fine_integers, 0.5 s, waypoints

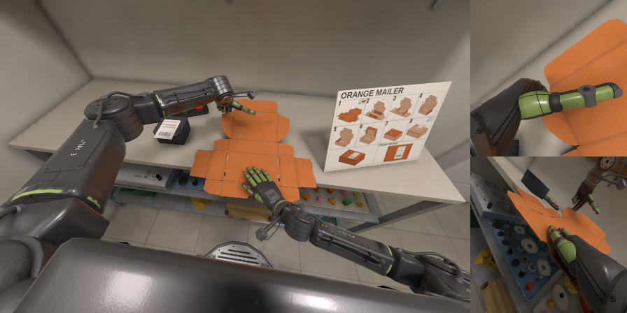R 352 -40 812, 31 20 -93, 76 54 37, 30, tips 56 104 74, 27 143 97, 4 153 102, -18 145 97, -40 123 85. L 652 116 939, 0 0 -100, -99 -12 0, 70, tips 118 2 55, 18 -89 122, 2 -76 127, -10 -40 66, -21 -39 60. Base. Head 8 54. Camera 94 10 1407, 59 8 -81, 14 -99 0
35174,-4042,81189,13444,25843,4836,2959,5563,10371,7429,2664,14312,9690,414,15347,10184,-1780,14533,9724,-4011,12269,8515,65163,11568,93881,23481,-20824,-24,6992,11756,211,5525,1791,-8930,12235,248,-7633,12725,-1017,-4048,6585,-2102,-3903,5988,0,0,0,1406,9353

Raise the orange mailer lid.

34637,-4579,79180,13787,26398,3605,1481,5508,10366,7417,2656,13368,10604,818,12740,12192,-1786,14401,9881,-4020,12270,8511,60072,11857,99881,20307,-23902,-102,7185,11759,231,5516,1795,-9851,12333,454,-7188,12577,-1023,-4050,6581,-2130,-3923,5978,30,-45,-5,1365,9309
